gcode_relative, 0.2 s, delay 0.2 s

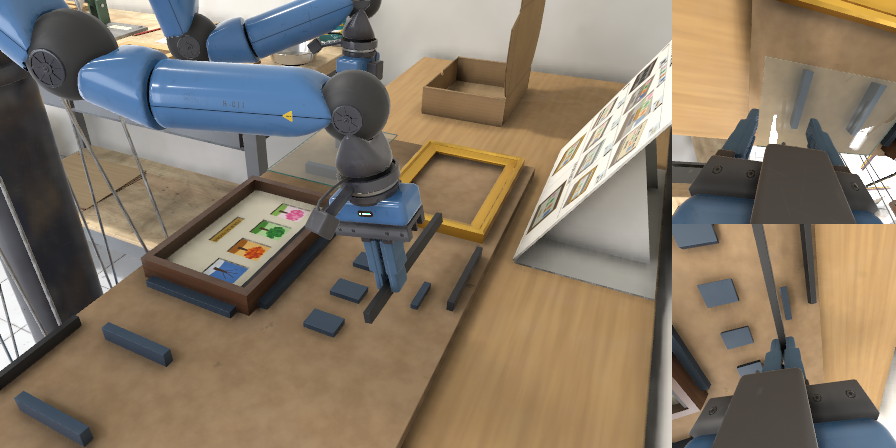R 685 -52 79, 21 5 -98, 98 -1 20, 8. L 421 390 78, 0 -8 -100, 0 -100 8, 69. Base. Camera 885 -563 515, -40 74 -55, 88 47 -2

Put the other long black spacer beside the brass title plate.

T1 G91 G1 X-47.9 Y0.8 Z0.6 A-0.2 B2.1 C0.4 S6.0
